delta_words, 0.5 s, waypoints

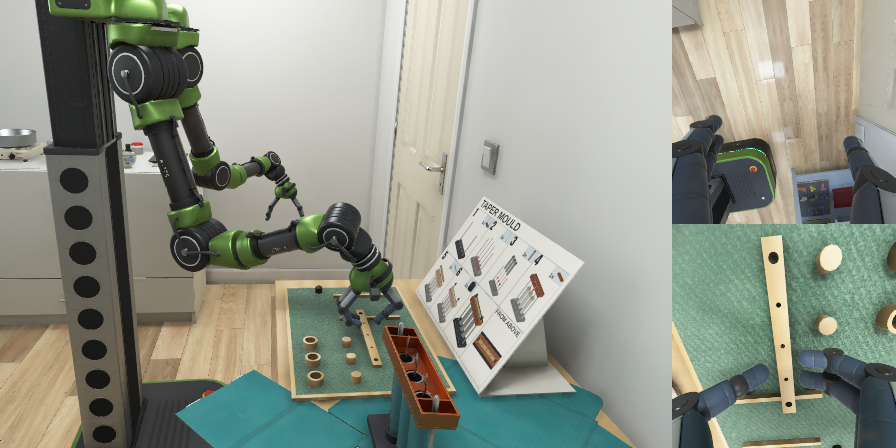R 95 547 942, 0 100 4, -99 0 -13, 27, tips 0 -23 129, 12 22 131, -12 21 131. L -172 658 1953, 1 100 1, 99 -1 -11, 126, tips 0 75 145, 12 -74 147, -12 -74 147. Base. Camera 1407, 2 33 95, 100 -5 0

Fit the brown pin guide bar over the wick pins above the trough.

R down 21 tipaway 0 close 1t500500500i500500500m500500500 L right 0 tipaway 0 B500500500
